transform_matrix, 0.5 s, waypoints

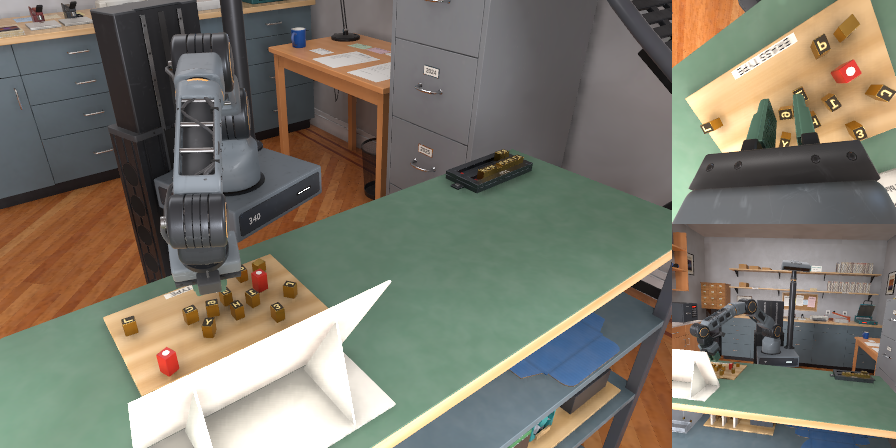R 393 -349 931, -41 30 -86, 59 81 0, 24. Base. Camera 975 -764 1442, -53 67 -51, 79 61 -2
matrix: -0.697 0.591 -0.407 0.393 0.511 0.807 0.297 -0.349 0.503 -0.001 -0.864 0.931; gripper: 0.024
base: 0.000 0.000 0.000

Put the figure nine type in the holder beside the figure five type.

matrix: -0.697 0.591 -0.407 0.392 0.510 0.807 0.297 -0.350 0.504 -0.001 -0.864 0.906
